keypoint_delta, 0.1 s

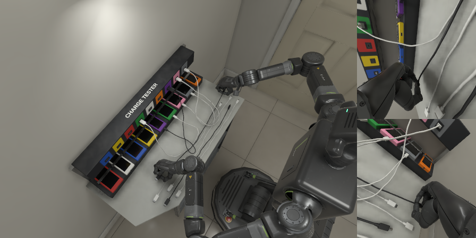R 246 1016 718, 0 100 0, -83 0 56, 0, tips 18 38 106, 19 53 108, 6 44 68, -10 41 61, -22 40 55. L -106 1019 237, -50 71 -49, 70 0 -71, 4, tips 18 -33 106, 18 -60 108, 6 -45 63, -10 -43 56, -22 -42 51. Base. Camera 1049, -1 88 48, 100 1 0

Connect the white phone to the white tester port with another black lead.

R500500500t501504498i501496497m500500500r500500500l500500500 L500495499496500504502500498t500496498i501505498m500500500r500500500l500500500 B500500500
